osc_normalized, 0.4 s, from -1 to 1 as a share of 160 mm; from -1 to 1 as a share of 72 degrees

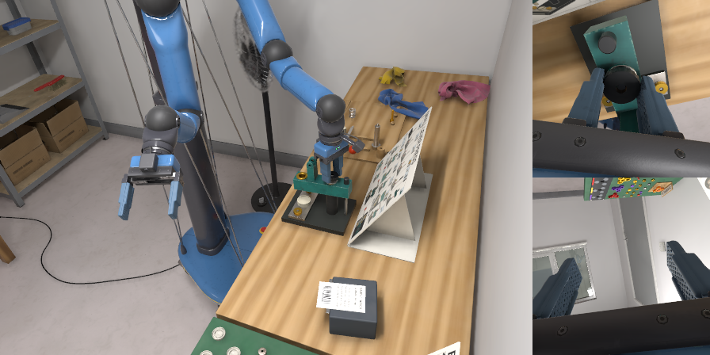R 280 -656 1168, 31 -85 -42, 94 34 0, 94. L 519 -161 949, 2 0 -100, -45 -89 0, 38. Base. Camera 802 -1102 1717, -37 70 -61, 91 40 -10

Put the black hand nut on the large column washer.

[0.000, 0.000, 0.000, 0.000, 0.000, 0.000, -1.00, 0.000, 0.000, 0.000, 0.000, 0.000, -0.004, -0.13, 0.000, 0.000, 0.000]
